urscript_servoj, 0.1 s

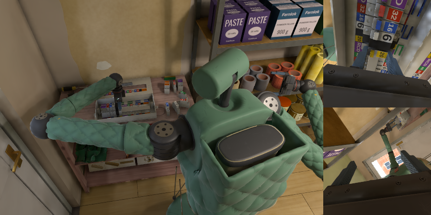R joints -48 30 68 134 -30 76 -132, 281 -518 271, 50 86 5, -30 23 -92, 110. L joints 88 61 -99 116 83 -81 132, 673 312 66, 1 1 -100, 97 -24 1, 44. Torso joints 687. Base. Camera -461 454 1139, 66 -26 -71, -38 -92 -2
servoj([-0.8303, 0.5165, 1.1928, 2.3316, -0.5204, 1.3227, -2.3049]) # right
rq_move(0) # right
servoj([1.5317, 1.0628, -1.7288, 2.0292, 1.4533, -1.4114, 2.3107]) # left
rq_move(154) # left
set_torso([0.687])
set_base([0.000, 0.000, 0.0000])

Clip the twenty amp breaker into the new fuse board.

servoj([-0.8306, 0.5185, 1.1966, 2.3329, -0.5181, 1.3213, -2.3016]) # right
servoj([1.5280, 1.0659, -1.7239, 2.0294, 1.4621, -1.4079, 2.3064]) # left
rq_move(128) # left
set_torso([0.686])
set_base([0.000, 0.000, -0.0003])
